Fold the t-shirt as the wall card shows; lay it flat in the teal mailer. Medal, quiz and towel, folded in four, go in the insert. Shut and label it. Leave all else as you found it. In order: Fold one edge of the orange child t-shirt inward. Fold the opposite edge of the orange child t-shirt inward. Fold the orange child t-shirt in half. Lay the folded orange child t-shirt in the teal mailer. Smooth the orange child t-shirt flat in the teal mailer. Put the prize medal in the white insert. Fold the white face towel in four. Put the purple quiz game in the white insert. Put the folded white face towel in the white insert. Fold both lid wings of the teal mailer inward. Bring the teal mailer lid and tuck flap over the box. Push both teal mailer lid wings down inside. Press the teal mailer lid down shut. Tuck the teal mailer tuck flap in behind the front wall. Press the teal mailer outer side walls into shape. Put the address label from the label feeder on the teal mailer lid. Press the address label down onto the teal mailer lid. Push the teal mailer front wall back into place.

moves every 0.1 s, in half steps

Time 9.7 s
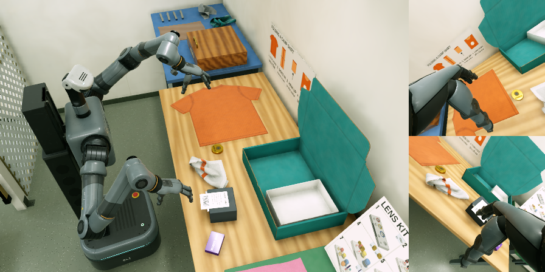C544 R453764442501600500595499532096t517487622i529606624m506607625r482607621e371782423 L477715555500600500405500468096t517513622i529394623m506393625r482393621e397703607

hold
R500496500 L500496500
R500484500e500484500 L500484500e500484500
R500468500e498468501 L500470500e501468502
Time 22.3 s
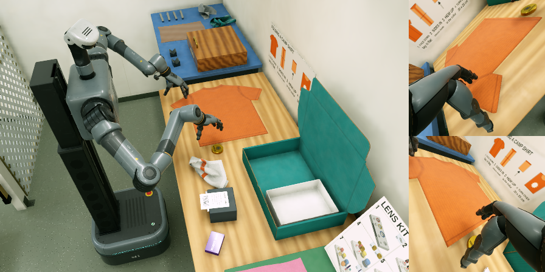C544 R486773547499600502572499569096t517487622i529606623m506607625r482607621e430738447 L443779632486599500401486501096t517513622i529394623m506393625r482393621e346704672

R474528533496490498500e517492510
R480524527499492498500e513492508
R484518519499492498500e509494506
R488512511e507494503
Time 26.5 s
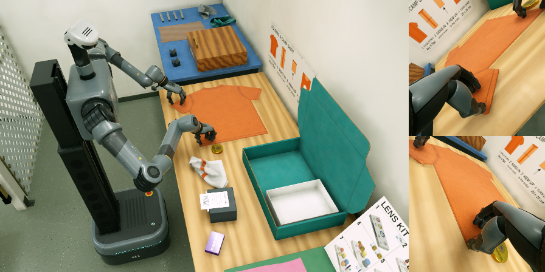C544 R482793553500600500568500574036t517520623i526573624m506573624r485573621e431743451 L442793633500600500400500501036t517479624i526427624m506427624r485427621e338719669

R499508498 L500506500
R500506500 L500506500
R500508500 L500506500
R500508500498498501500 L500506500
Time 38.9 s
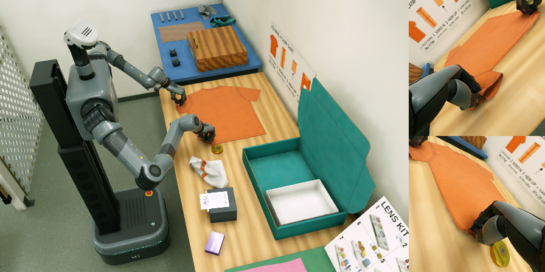C544 R483794555500600499568501573000t516546620i524553623m506556624r487551621e432744453 L446795633500600500400500500000t516456621i524444624m506445624r487449621e341723669

R506488498495508506500 L513468501502498506500m500508497
R507484500495510506500 L517460503500498507500
R507482500495510506500 L518458504500498507500
R507482500493512507500r500499500 L521460505500496507500
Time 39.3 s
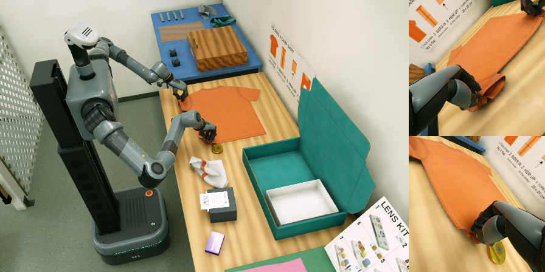C544 R484791554494600496573507568000t516547620i524553623m506556624r487551621e435742455 L449787633495600500400495499000t516456621i524444624m506445624r487449621e346719671

R507484500493514507500 L523462505499496508500t504477488
R510486500493514507500 L526466506499496508500
R510488500493514507500 L528470505501496509500
R511488502493516507500 L532472507501494509500
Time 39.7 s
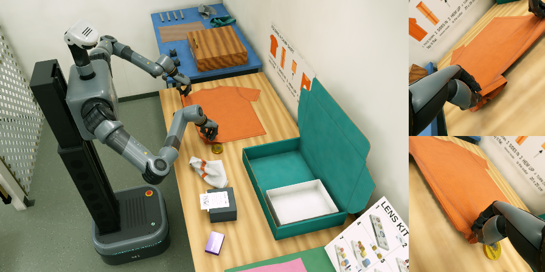C544 R486788554488599491579515560000t516547620i524553623m506556624r487551621e438742459 L454779635488599500401488495000t516456621i524444624m506445624r487449621e353718672

R513490501493518507500 L534472510500494507500
R514488502495520506500m500492496 L536472509500494507500
R516490501496520508500 L540474508500492507500
R517492503496520508500 L543476509500492507500
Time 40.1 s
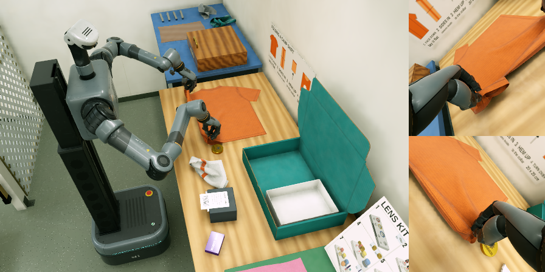C544 R488786554480598490586522547000t516547620i524553624m506556624r487550621e441741464 L462773636482598499402482490000t516456621i524444624m506445624r487449621e363721671

R518492502494522509500 L544478510500492507500
R517494500494522509500 L543484512499492508500
R517496500496520508500 L543488512497494507500
R517498503496518508500 L540494508499494506500
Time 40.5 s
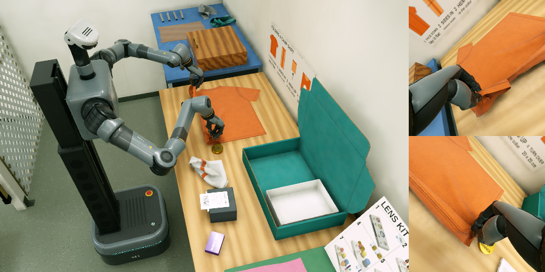C544 R492784555472596490590530532000t516547620i524553624m506556624r487550621e444741469 L471770639476597496404476485000t516456621i524444624m506445624r487449621e374724669

R517500503497518510500 L540500508500494507500
R516502501499518508500 L539508509500494507500
R516502501499518508500 L539512509499494506500
R517504503499516508500 L537516511499494506500
